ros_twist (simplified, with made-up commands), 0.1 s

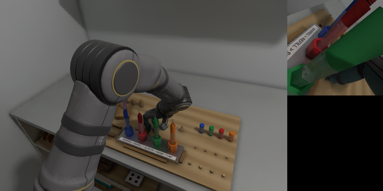R 457 24 826, 0 0 -100, 20 98 0, 7, tips 13 29 106, 21 49 106, 6 49 106. Base. Camera 23 -215 1354, 69 42 -59, 46 -89 -9

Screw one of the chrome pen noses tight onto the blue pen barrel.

twist: {linear: {x: 0.000, y: 0.000, z: 0.000}, angular: {x: 0.00, y: 0.00, z: 0.00}}
gripper: {position: 0.000}
thumb: {thumb_x: 0.010, thumb_y: 0.049, thumb_z: -0.018}
index: {index_x: 0.001, index_y: -0.016, index_z: -0.007}
middle: {middle_x: 0.001, middle_y: -0.014, middle_z: -0.008}
cmd_vel: {linear: {x: 0.000, y: 0.000}, angular: {z: 0.00}}
